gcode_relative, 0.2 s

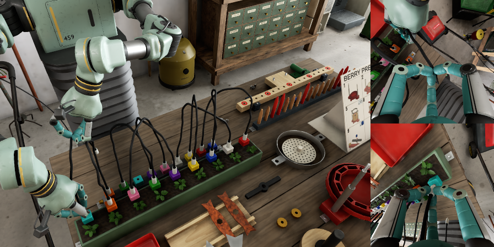R 656 -208 131, 3 27 -96, -91 -40 -14, 7, tips 0 -12 144, 8 5 143, -11 7 144. L 540 -158 281, 0 -47 -89, -32 -84 44, 2, tips 0 12 132, 5 -4 132, -6 -5 131. Base. Camera 1104 -150 802, -62 36 -70, 51 86 0

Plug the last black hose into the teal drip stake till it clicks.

T1 G91 G1 X-0.1 Y0.0 Z-3.0 A0.0 B0.0 C0.0 S23.2
T2 G91 G1 X0.4 Y-0.1 Z-4.1 A0.0 B0.0 C0.0 S0.0
